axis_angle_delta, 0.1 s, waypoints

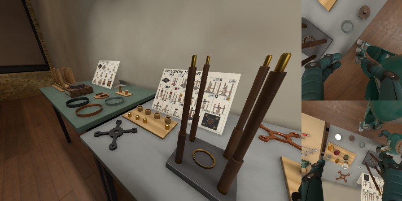R 249 -303 1164, 0 -1 -100, 0 100 -1, 126, tips 0 -75 146, 12 74 147, -12 74 147. L 235 -122 945, 0 -1 -100, -98 -21 0, 52, tips 0 35 146, 12 -34 147, -12 -34 147. Base. Head 15 23. Camera 197 24 1074, 89 24 -39, 27 -96 0

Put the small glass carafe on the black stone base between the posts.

right position: 0.0 0.1 0.0; rotation: 0.47 -0.88 0.03 0.4; thumb: 0.0 0.0 0.0; index: 0.0 0.0 0.0; middle: 0.0 0.0 0.0
left position: 0.0 0.0 0.0; gripper: 5.3; thumb: 0.0 0.0 0.0; middle: 0.0 0.0 0.0
base: -1.2 -3.5 4.9
head: -0.1 0.0
